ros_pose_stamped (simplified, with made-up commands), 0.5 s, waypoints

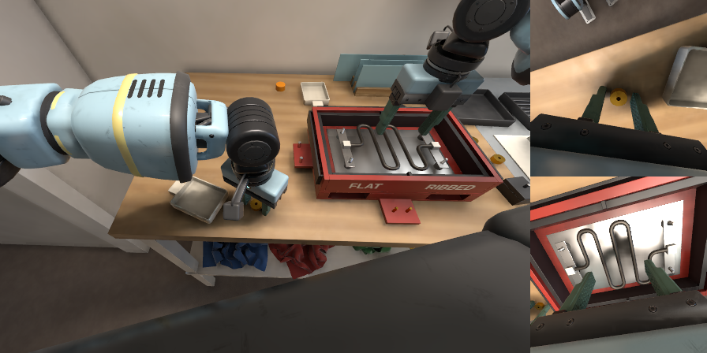R 452 -373 119, 0 1 -100, -25 -97 -1, 80. L 407 -49 13, 1 0 -100, 71 70 1, 40. Base. Head -14 55. Camera 193 -17 424, 56 -13 -82, -23 -97 0
right_pose: {position: {x: 0.4519, y: -0.3730, z: 0.1194}, orientation: {x: -0.992, y: 0.125, z: 0.000, w: 0.004}}
right_gripper: {position: 0.0802}
left_pose: {position: {x: 0.4066, y: -0.0487, z: 0.0130}, orientation: {x: 0.386, y: 0.923, z: 0.002, w: 0.004}}
left_gripper: {position: 0.0399}
base: {forward: 0.0000, left: 0.0000, turn_left: 0.000}
head: {pan: -0.237, tilt: 0.961}

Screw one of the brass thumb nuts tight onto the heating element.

left_pose: {position: {x: 0.4062, y: -0.0488, z: 0.0131}, orientation: {x: 0.386, y: 0.923, z: 0.002, w: 0.004}}
left_gripper: {position: 0.0000}
